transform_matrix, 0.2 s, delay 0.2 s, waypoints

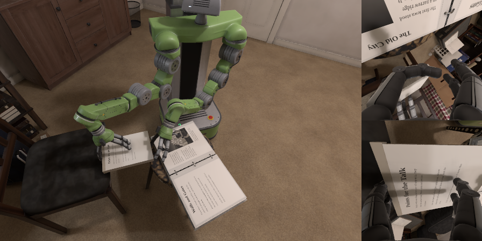R 426 -568 540, 18 23 -96, -2 97 23, 126, tips 18 -75 146, 18 74 147, -18 74 147, -18 -75 146. L 488 -368 529, 49 -54 -68, 84 9 53, 32, tips 18 69 147, 18 21 107, -18 -63 146, -18 58 147. Camera 984 -425 1406, -59 21 -78, 29 95 4
right matrix: -0.983 -0.023 0.184 0.426 0.021 0.973 0.231 -0.568 -0.185 0.230 -0.955 0.540; gripper: 0.126; thumb: 0.018 -0.075 0.146; index: 0.018 0.074 0.147; middle: -0.018 0.074 0.147; ring: -0.018 -0.075 0.146
left matrix: 0.226 0.840 0.494 0.488 0.835 0.095 -0.543 -0.368 -0.502 0.535 -0.679 0.529; gripper: 0.032; thumb: 0.018 0.069 0.147; index: 0.018 0.021 0.107; middle: -0.018 -0.063 0.146; ring: -0.018 0.058 0.147

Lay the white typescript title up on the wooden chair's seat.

right matrix: -0.982 -0.079 0.174 0.390 -0.034 0.968 0.248 -0.617 -0.188 0.237 -0.953 0.539; gripper: 0.118; thumb: 0.018 -0.055 0.152; ring: -0.018 -0.052 0.152
left matrix: 0.133 0.832 0.538 0.453 0.838 0.196 -0.510 -0.431 -0.530 0.518 -0.671 0.532; middle: -0.018 -0.059 0.148; ring: -0.018 0.057 0.147
